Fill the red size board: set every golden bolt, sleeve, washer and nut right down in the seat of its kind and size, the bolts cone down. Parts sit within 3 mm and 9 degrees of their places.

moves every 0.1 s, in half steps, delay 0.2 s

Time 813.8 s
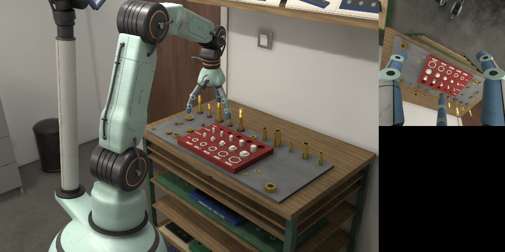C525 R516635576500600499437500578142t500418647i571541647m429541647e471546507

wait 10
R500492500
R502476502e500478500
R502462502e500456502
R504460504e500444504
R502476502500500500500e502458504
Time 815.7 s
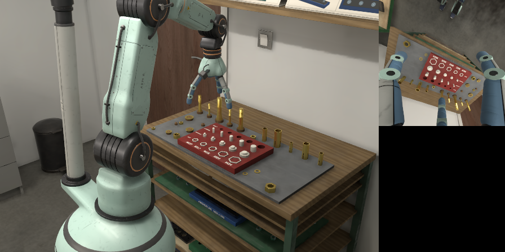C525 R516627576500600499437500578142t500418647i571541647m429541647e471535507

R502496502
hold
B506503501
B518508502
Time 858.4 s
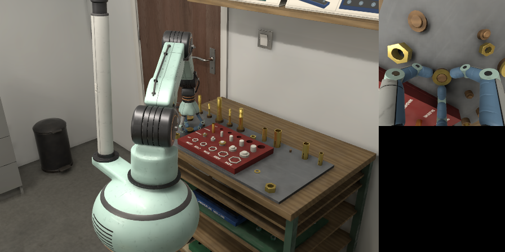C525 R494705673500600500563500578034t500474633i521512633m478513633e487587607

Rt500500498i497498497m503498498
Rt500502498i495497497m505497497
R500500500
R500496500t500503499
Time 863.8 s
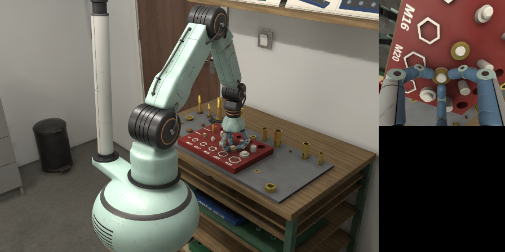C525 R539698615500600500575500566030t500475633i519510632m480511632e513561577

Rt500498500
Ri503502500m498501500
Rt500501500
hold
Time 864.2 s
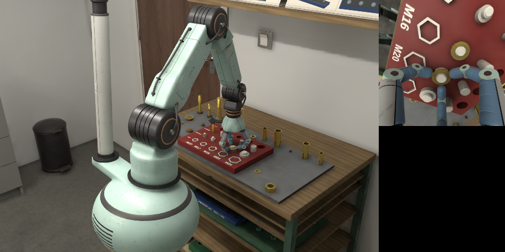C525 R539698615500600500575500566038t500472633i523513632m477513632e513561577

hold
R500498500
R500492500
R502486498t500506500i496498500m504498500
R505480492500502500500
R513476481500506500500
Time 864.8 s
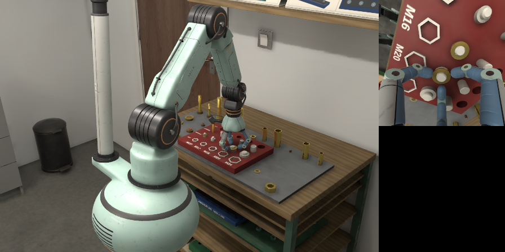C525 R539697615500600500575500566037t500474633i523513632m477513632e512560576

R524484464500514500500t500500499i499499500m501500500
R533494450500522500500t500498500i499500500
R542502439500528500500t500499500i498499500m501499500
R545504433500532500500t500502499i496498498m504497498
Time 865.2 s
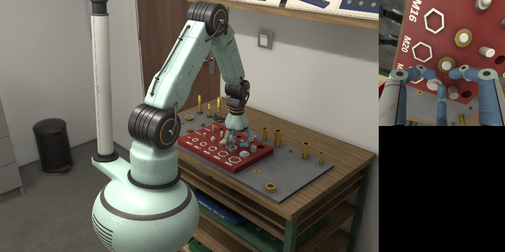C525 R544693608500600500581500558030t500477632i520512632m480512632e514557571

R545506431500536500500t500501500i499500500m500500501
R543510433500534500500t500501500i499499500m501500500
R542516437500532500500t500500501i501500501m499501501
R538522445498528500500i501500501
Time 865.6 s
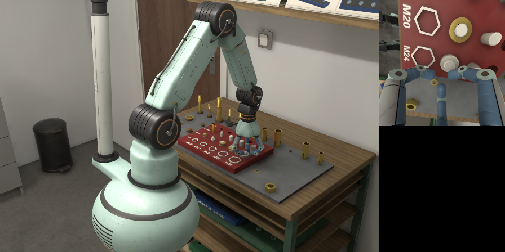C525 R553695593500600501593500536027t500478632i518511632m481511632e520557564

R527530460498520500500
R516532475500514500500
R507526489500506498500
R502520496
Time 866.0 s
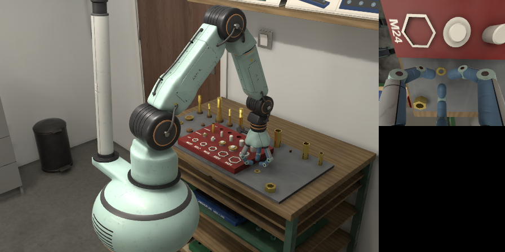C525 R559700584499600501598500520027t500478633i519511632m481511632e526560562

R500514500
hold
R500502500
hold
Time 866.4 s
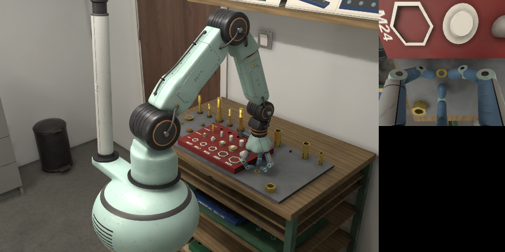C525 R559703584500600500598500520027t500478633i519511633m481511632e528562563

hold
R500502500t500498500i502501500m498501500
R500506500
R500510500
R500510500
R500510500
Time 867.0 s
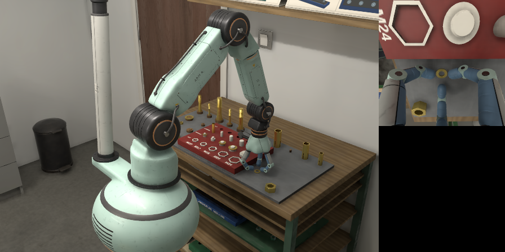C525 R559704584500600500598500520030t500477633i520511633m480512632e529563563

R500508500
R500508500
R500508500
R500508500
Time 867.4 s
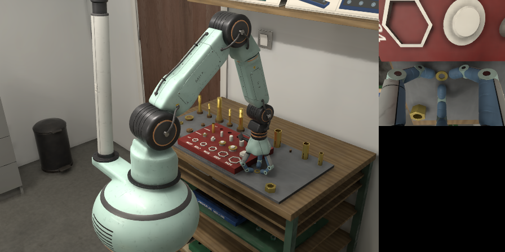C525 R559706584500600500598500520031t500476633i521512633m479512632e530564564

R500508500
R500500500
Rm500500501
hold
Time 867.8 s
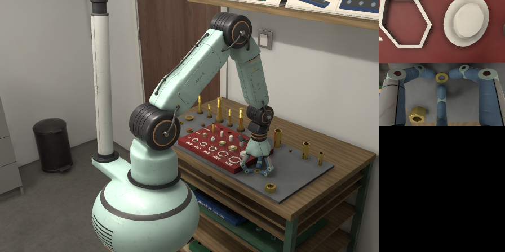C525 R559707584500600500598500520031t500477632i520512632m479512632e530565564

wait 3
Rt500505500i496498500m504498500
hold
Ri496498500m504497500
Rt500503500i496498500m504497500
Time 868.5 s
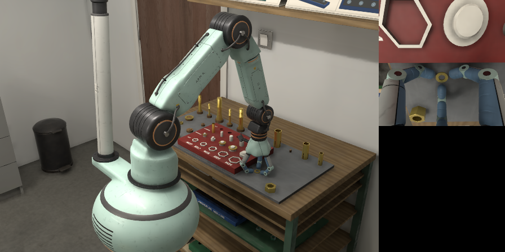C525 R559707584500600500598500520028t500478632i519511633m481511633e530565564

R500502500t500503500i496498500m504497500
Rt500503500i496498500m504498500
Rt500504500i496497500m504498500
Rt500499499i499499499m501500499
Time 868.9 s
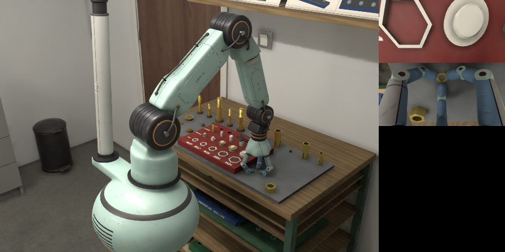C525 R559707583500600500598500520018t500483632i515509633m485508633e530565564

Rt500501498i496498497m504498497
Rt500502498i495497496m505498496
hold
R500500500
hold
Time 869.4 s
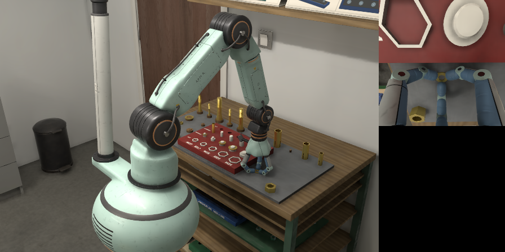C525 R559707584500600500598500520018t500483632i515508632m486508632e530565564

hold
R500496500
R500488500
R498478502
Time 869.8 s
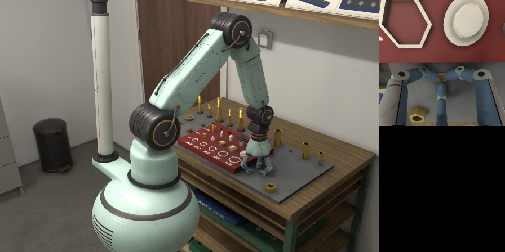C525 R559707584500600500598500520018t500483632i515508632m486508632e530565564

R494468506500496502500
R483456521498492502500
R472452536498488500500
R458458555500482500500
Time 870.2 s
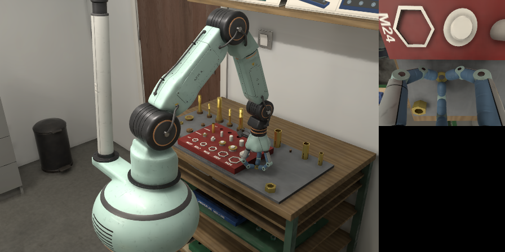C525 R558700586500600500597500523017t500483632i515508632m486508632e525560563

R447466570500478500500
R441478578500476500500
R438488583500476502500
R438494583500476502500
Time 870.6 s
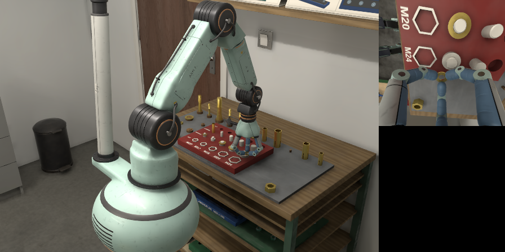C525 R547693600501600500593500537017t500483632i515508632m486508632e516556567

R438496583502476502500t500503498i495499497m504498498
R439498580502476500500
R439498580500476500500
R439498578500478502500
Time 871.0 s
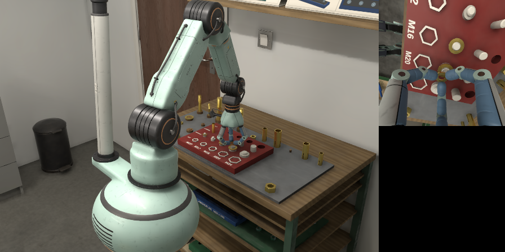C525 R532691620501600500583500555017t500483632i514508632m486508632e508557575

R445500572502482502500
R456504559502486500500
R467510544502492500500
R480514527
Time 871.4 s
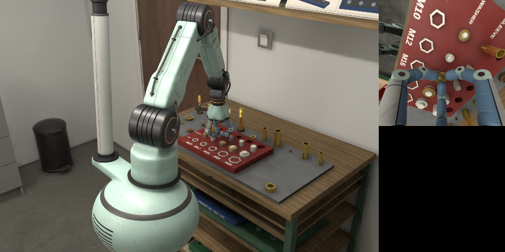C525 R522692633500600499576500565017t500483632i514508632m485508633e502561583

R491516513500498502500
R498512504
R500506500
hold
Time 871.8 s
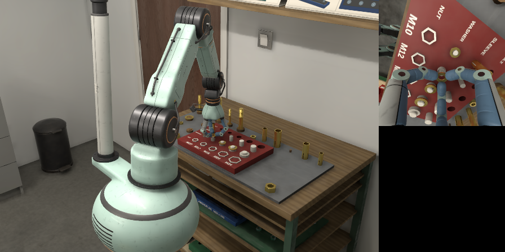C525 R520695637500600500575501566017t500483632i514508632m485508633e501564586

R500502498
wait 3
R498502500
R498504498
R500506498
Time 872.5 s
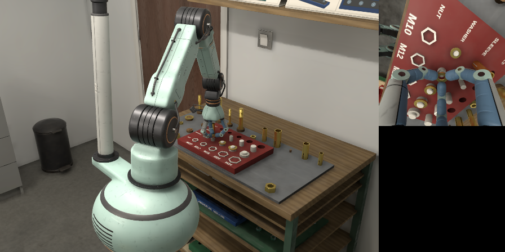C525 R520695637500600500575500566017t500483632i514508632m485508633e501564587

R500508500
R500508502i496498498m505497497
R500506500
R500506500
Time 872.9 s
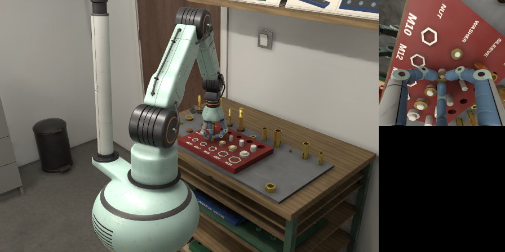C525 R519697636500600500575501566017t500483632i514508632m485508633e501565587

R500506500
R500508500i497499499m504498498
R500506500t500502499m503498498
R500500500
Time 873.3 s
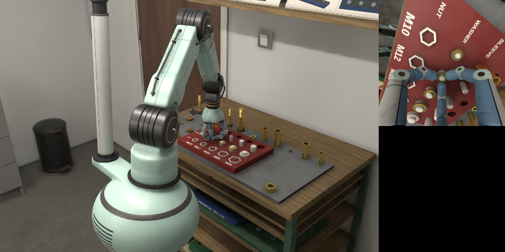C525 R519698636500600500575500566017t500483632i514508632m486508633e502565588

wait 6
Rt500501499i498500499m501499499
Rt500499500i501500500m499500500
Rt500497500i502501500m498501500
Ri503502500m497502500
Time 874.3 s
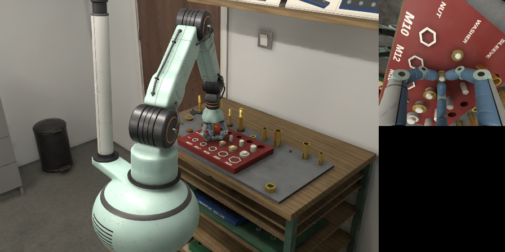C525 R519698636500600500575500566018t500483632i514508633m486508632e502565588

Ri503502500
hold
hold
hold
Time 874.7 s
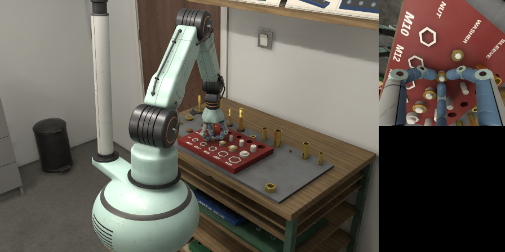C525 R519698636500600500575500566024t500480632i518510633m483510632e502565588

R500496500
R500490500t500499500m499501500
R494482502t500495500i504503500m495503500
R488476507
R471478516500498500500
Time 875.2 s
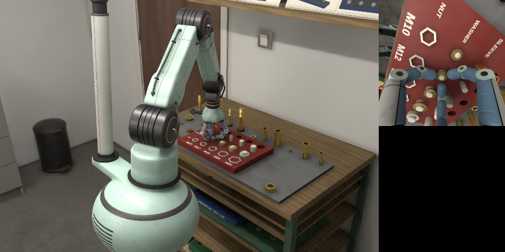C525 R519696637500600500575500566027t500479632i518510633m481511632e501564587

R450486528500494500500i502501500
R429492539500492500500
R417498544500490500500
R411500548500488500500
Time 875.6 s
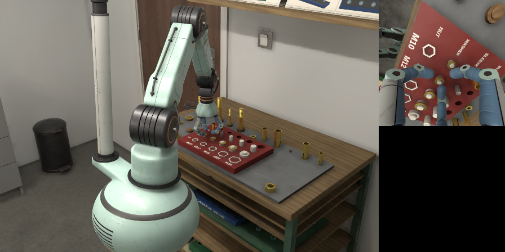C525 R509693642500600500573500569035t500475632i522513633m478513632e495563588

R411502548500488500500
R415506548500488502500
R419512544500490502500
R434522537502492500500
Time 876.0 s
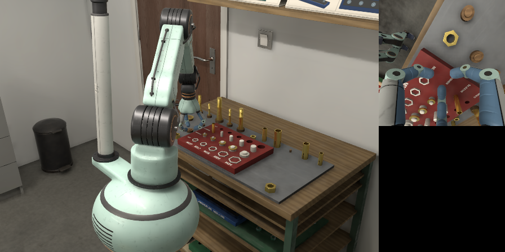C525 R488693654500600499566501575035t500475632i522513633m478513632e485566594

R454532525502494500500
R475530514
R490524505500498502500
R498516500
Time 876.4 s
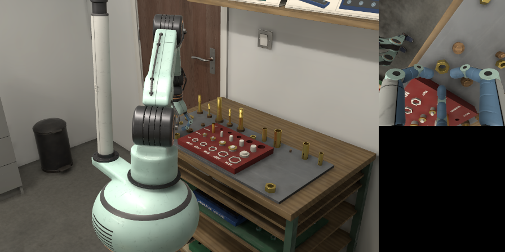C525 R480699658500600500563500578035t500475632i522513633m478513632e480572599

R500510500
hold
R500502500
hold
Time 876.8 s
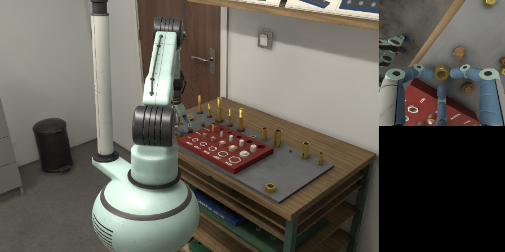C525 R479701658500600500563500578035t500475632i522513633m478513632e480574600

hold
R500502500
R500508500
R500516500
R502520500
R502518500t500506500i496497500m504498500
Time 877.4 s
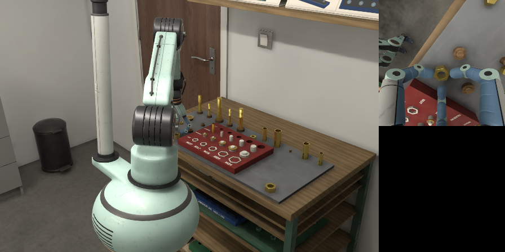C525 R479702658500600500563500578035t500475632i522513633m478513632e480575601

R500514500
R498508500i496497500m504498500
Rt500498500i498499500m502499500
R500502500t500500499i496498498m503498498
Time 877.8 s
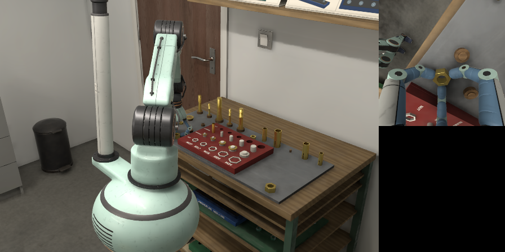C525 R479706658500600500563501578028t500479632i520511633m480512633e480577602

Rt500503498i493497496m507496496
Rt500506497i491495494m509495494
hold
hold
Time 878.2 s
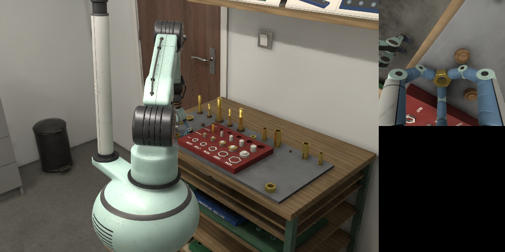C525 R479706658500600500563500578026t500479632i518510632m481511632e480577602

R500494500
R502486500m508496496
R506472494
R513462485500498500500
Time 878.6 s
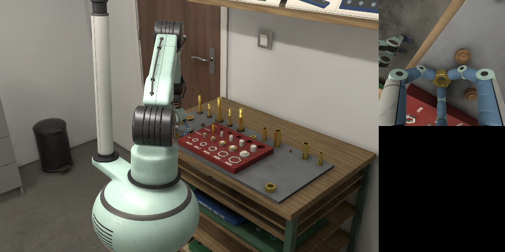C525 R479706658500600500563500578026t500479632i518510632m481510632e480576602

R530458470500496500500
R547460451500494500500
R562470436500494500500
R567484429500492500500
